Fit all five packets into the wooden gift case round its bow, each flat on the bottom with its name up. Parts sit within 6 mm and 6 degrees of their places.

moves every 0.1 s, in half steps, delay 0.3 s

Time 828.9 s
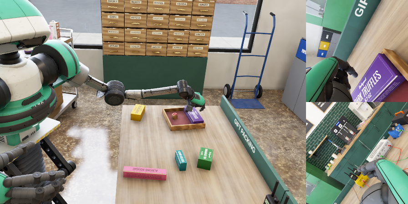C528 R451587354567510574573511433096t515488623i521606624m504606625r487607622l472604602e352646360 L566672562493587548402501483043t515493625i515414626m506457574r490460564l478460557e463637533

L455502423499536502500t500490500i500510500
L458504425498538503500t500499500i500501500
L458502428498538503500t501492499i501508499m500500499r500500499l500500498
L457502427499538502500t500498500i500503500m500500501r500501500l500500499
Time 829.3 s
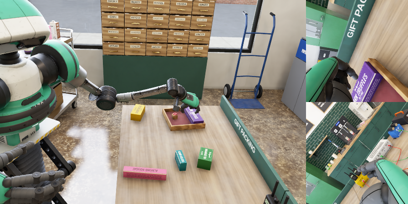C528 R451587354567510574573511433096t515488623i521606624m504606625r487607622l472604602e352646360 L557668546504587548400501506031t515485625i515421626m506457574r490459566l479461560e452646536

L457502427499538502500t500497499i500507499m500499500
L458502428499538502500t500501500i500499500m500500501r500500501l500500501
L458502428499536502500t500501500i500499500
L458502428498536503500
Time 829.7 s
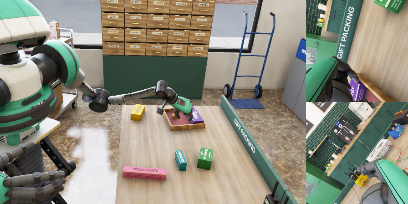C528 R451587354567510574573511433096t515488623i521606624m504606625r487607622l472604602e352646360 L548668531517587546406501533022t515479624i515427626m506457574r490460565l479461559e443652539

L458502428498538503500
L459502431499538502500
L459502431499538502500e481506504
L459502431499536502500
